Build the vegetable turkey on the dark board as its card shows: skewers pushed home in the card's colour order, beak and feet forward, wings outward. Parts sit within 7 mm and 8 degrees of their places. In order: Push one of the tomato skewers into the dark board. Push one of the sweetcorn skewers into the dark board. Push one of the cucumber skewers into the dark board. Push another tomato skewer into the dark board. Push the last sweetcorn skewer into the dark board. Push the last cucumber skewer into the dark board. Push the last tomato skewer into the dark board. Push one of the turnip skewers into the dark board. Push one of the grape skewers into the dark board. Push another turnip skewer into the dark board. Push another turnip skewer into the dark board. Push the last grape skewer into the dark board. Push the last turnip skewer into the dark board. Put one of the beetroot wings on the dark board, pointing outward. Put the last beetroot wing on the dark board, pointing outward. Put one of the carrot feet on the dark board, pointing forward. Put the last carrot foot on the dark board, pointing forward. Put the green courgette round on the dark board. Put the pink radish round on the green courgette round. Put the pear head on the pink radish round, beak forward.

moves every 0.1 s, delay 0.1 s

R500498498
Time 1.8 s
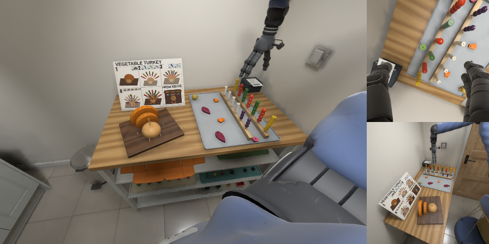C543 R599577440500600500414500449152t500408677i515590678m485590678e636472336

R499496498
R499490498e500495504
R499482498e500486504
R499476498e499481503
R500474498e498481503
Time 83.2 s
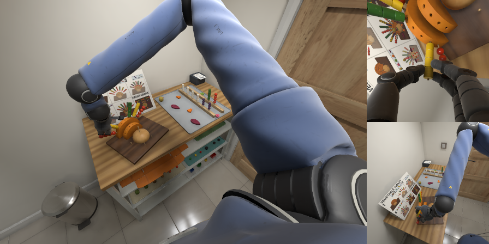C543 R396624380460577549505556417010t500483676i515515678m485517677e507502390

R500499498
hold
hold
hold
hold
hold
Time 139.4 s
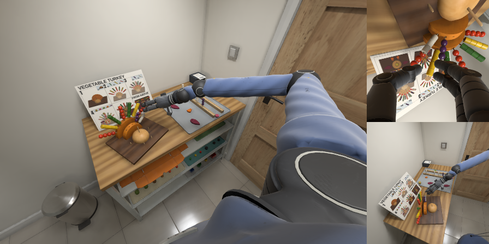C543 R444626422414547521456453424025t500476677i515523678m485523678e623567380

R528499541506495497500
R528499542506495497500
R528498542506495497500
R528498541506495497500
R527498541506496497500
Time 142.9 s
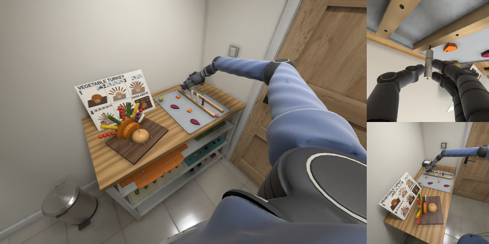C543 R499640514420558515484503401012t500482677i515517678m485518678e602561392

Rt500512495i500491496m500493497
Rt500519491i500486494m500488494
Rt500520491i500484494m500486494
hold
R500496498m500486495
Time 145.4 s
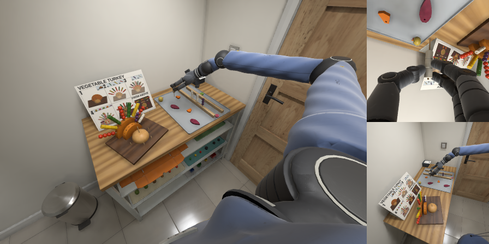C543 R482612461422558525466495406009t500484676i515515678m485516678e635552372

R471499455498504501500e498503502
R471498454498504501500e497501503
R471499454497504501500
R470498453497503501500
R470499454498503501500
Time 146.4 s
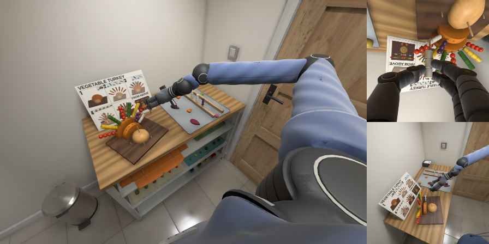C543 R448612413424557532452485414009t500484676i515515678m485516678e622552382

R455500479498504501500
R463506482498503500500i500484493m500485494
R473508487499503500500
R486508492
R495507495
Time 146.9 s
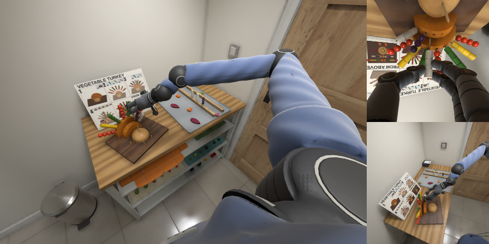C543 R428614403427558535446481418009t500484676i515515678m485516678e599552395

R499503497
Re502499498
hold
hold
R499501498
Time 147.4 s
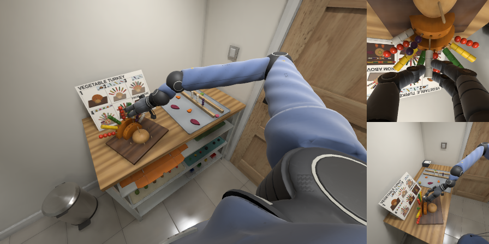C543 R426618402427558536446481418009t500484676i515515678m485516678e597555395

R499501499501501502500
R498503498502501504500
R498503497502501504500
R498503497502501504500
R497504498
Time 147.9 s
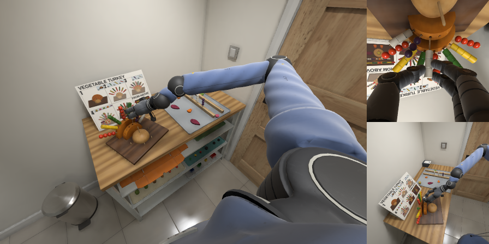C543 R425620402425554538445481419009t500484676i515515678m485516678e598559395

R497504499
R497503500500500501500
R497503499
R498503499
R499503498
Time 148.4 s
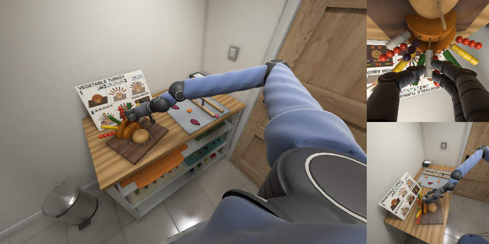C543 R424623402424552538445480419009t500484676i515515678m485516678e598562394

R499503497
R499504497
R500504497
R500504497
R499504498t500517493
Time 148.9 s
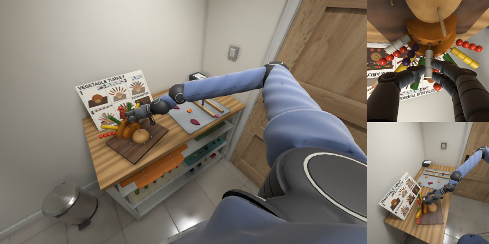C543 R424625401424552538445480419009t500484676i515515678m485516678e598564394

R499504498
R499503497
R499503497
R499504498
R499504498e500502499
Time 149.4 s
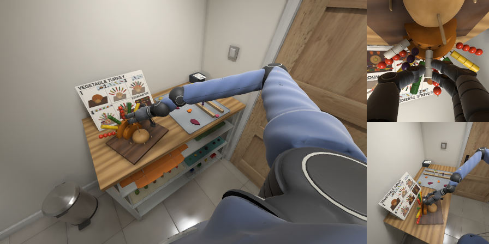C543 R424628401424552538445480419009t500484676i515515678m485516677e597566394

R500498498e503500499
R499498499
hold
hold
hold
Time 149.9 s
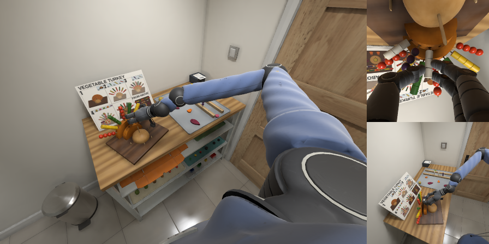C543 R424628401424552538445480419009t500484676i515515678m485516677e597566394

hold
Rt500511495i500490496m500490496
Rt500503499i500497499m500498499
Rt500499500i500501500m500501500
Rt500498500i500502500m500502500
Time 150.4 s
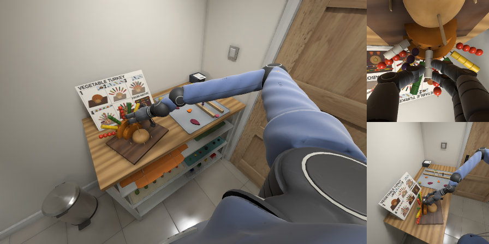C543 R424628401424552538445480419011t500483676i515516678m485517678e597566394

Rt500497500i500503500m500503500
Rt500495500i500506500m500505500
Rt500495500m500505500
Rm500503500
hold
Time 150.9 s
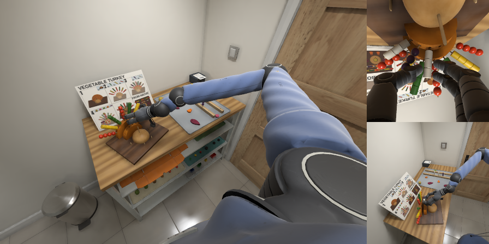C543 R424628401423552538445480419023t500477676i515522678m485523678e597566394

hold
R500497498
R503493497
R507489498
R513484502501499499500
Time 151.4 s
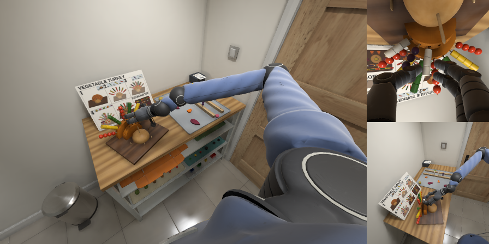C543 R425627400423552538445480419024t500476676i515523678m485523678e598566394

R521483509501497499500
R529486519501494500500
R534491528502491500500e547490477
R537495533502489499500
R538497536502489499500
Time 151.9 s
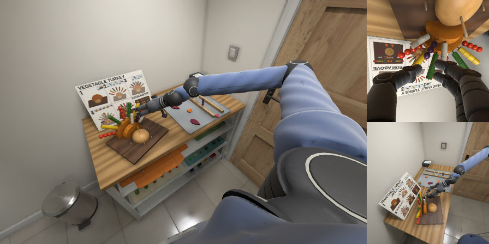C543 R439620411420552532454483413024t500476676i515523678m485523678e614560387

R539498538502489499500
R539498538502489499500
R539498537502489499500e522494484
R539499537503489499500e517494487
R539498537503489499500e511496492
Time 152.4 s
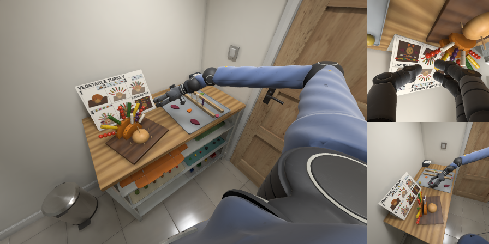C543 R461620432416552516474487404024t500476676i515523678m485523678e631557375

R539499537502489499500e507496494
R538498537502489499500
R539498537502489499500
R539498537502489498500
R538499537503489498500
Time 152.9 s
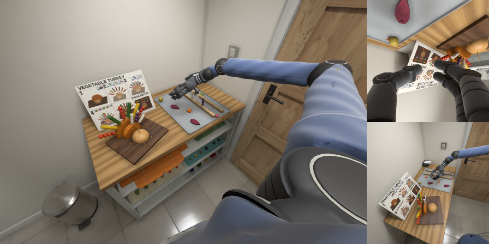C543 R484620453415553500495492400024t500476676i515523678m485523678e635555372

R537498536503489498500e483492515
R537499536502489498500e476489519
R537500537502489498500e468488523
R536504536503489498500e462485526
R535509535503489498500
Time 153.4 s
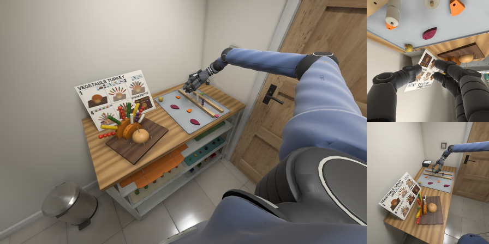C543 R505621473418554484516496401024t500476676i515523678m485523678e625551379

R534513533502490498500
R529516530502490497500
R523516524503492497500
R513511515502495498500
R507507506501497498500
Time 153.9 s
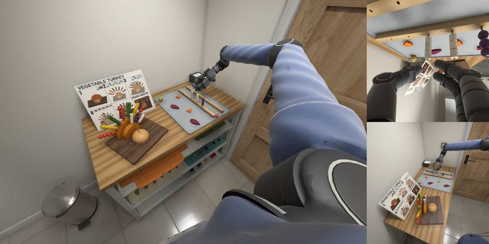C543 R523629489422556473533500406024t500476676i515523678m485523678e600543393

R502503501
hold
hold
hold
hold
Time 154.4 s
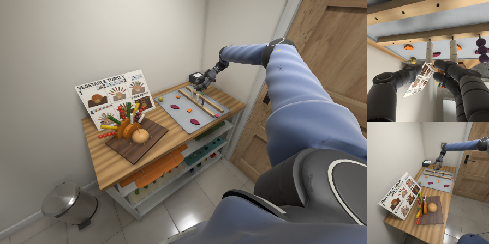C543 R524631491423558472535500406024t500476676i515523678m485523678e594543395

hold
R499498497
hold
hold
R498501497
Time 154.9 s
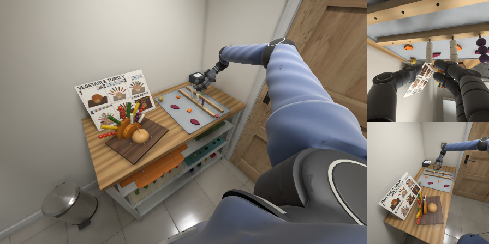C543 R523631491423558472535500406024t500476676i515523678m485523678e594543395

R496504497501499500500
R494508496
R492511495501500501500
R491512495
R492511495501500500500t500504500i500496500m500496500
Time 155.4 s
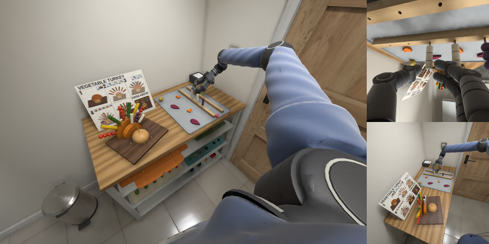C543 R521636489423557471536501407024t500476676i515523678m485523678e594546395

R493508496501500500500
R495505497t500504500i500496500m500496500
Rt500504500i500496500m500495500
R499499497t500504500i500496500
Rt500504500i500496500m500495500
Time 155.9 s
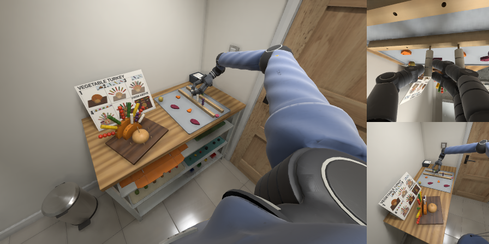C543 R518640489423558472536502407014t500481676i515517678m485518678e594549395

R500498498t500499500i500495500m500501500
Rt500503499i500498500m500497499
Rt500512495i500493497m500491496
Rt500519492i500489495m500486495
Rt500514494i500491496m500489496
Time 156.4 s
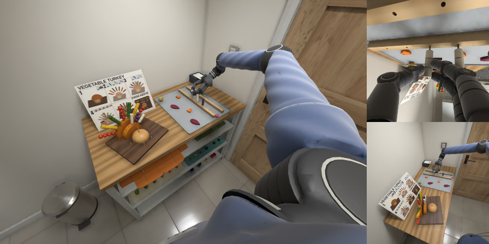C543 R518640489423558472536502407010t500483676i515515678m485517678e594549395

R500497498i500491496m500488496
R500495498
R499492498
R499489498
R500481498
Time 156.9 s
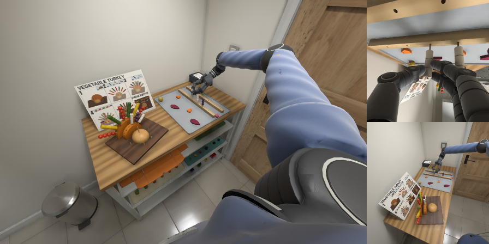C543 R518638489423558472536502407009t500484676i515514677m485516678e595548395

R500472497
R498466496
R497465495501500500500
R492465490502500499500
R485465483503500498500t500514494m500487494
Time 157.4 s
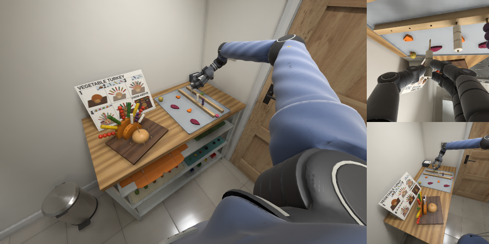C543 R517622487423558473535503406008t500484676i515513677m485517678e599540393

R478466475504501497500i500492497
R473468470506501497500t500515494i500491497m500485494
R470473466506501497500t500516493i500490496
R468480465506501496500t500518492i500489495m500483493
R465488463506501496500i500488495
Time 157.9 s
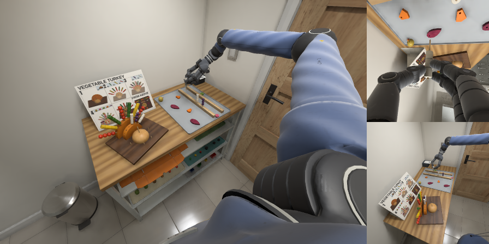C543 R503607473427565481534511406008t500485676i515513677m485517678e615533385

R464493461506501497500
R464496460507501497500
R464497460507501497500e506500496
R463497460506501497500e501496499
R463498460506501496500
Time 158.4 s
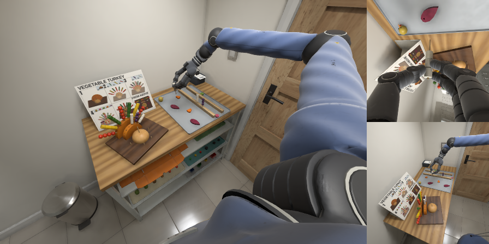C543 R483605452432572492533520408007t500485676i515513677m485517678e622534380

R463498460506501496500
R464498460506501496500
R464498460507501497500
R464498460507501497500e484492508
R464498460506501496500e477488511
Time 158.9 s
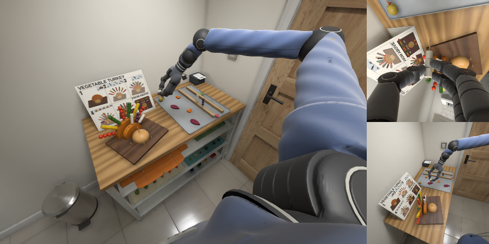C543 R463605431437578503532530410007t500485676i515513677m485517678e618532383

R463498460506501496500e475487512
R463498460507501496500
R464497460507501496500
R464497460506501496500
R464499460506501496500e454482514
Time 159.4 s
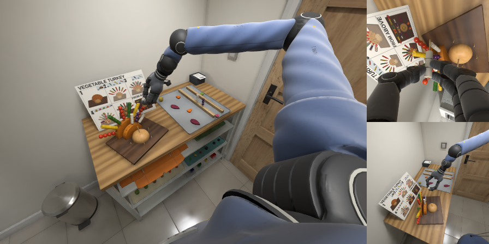C543 R443604410444581515532538414007t500485676i515513677m485517678e602523390

R463499460507501496500e448479513
R463498459507501496500e443479511
R463499459507502496500e437477508
R464499461507502496500e434478505
R466505462507501496500e432482502
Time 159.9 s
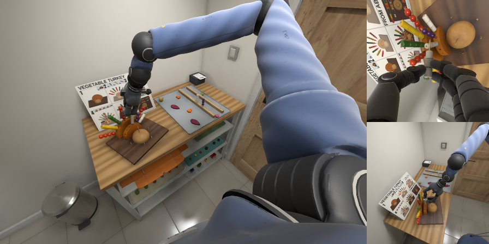C543 R423605389450582527533547418007t500485676i515513677m485517678e570511397

R468513465507501496500e430487500
R472522468507501496500e429495498
R475531471507501496500m500482492e430502496
R477536474506502496500e431508494
R480536478506502496500e435512492
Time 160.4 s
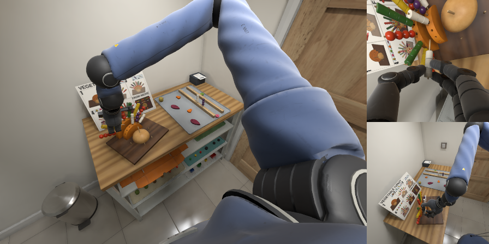C543 R408618372457582538535554424007t500485676i515513677m485517678e530505396

R486531485505501497500e451514493
R493524492504500498500
R499515498
R503508502501500500500
R502502502
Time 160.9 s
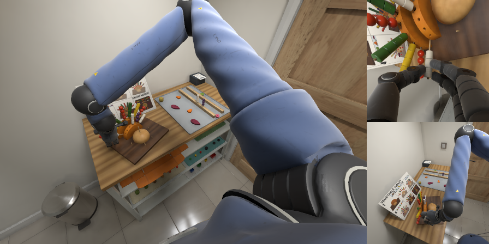C543 R403632368461581544537558427007t500485676i515513677m485517678e507511393

hold
hold
hold
hold
hold
hold
